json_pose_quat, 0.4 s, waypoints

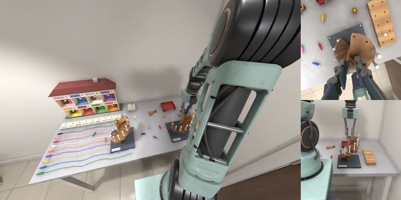R 387 -195 216, -1 0 -100, -10 -99 0, 20. Base. Camera 2 118 729, 73 -15 -67, -21 -98 0
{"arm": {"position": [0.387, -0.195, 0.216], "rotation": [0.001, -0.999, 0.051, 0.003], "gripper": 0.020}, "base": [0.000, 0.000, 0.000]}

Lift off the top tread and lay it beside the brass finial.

{"arm": {"position": [0.389, -0.196, 0.262], "rotation": [0.000, -0.999, 0.051, 0.002], "gripper": 0.000}}
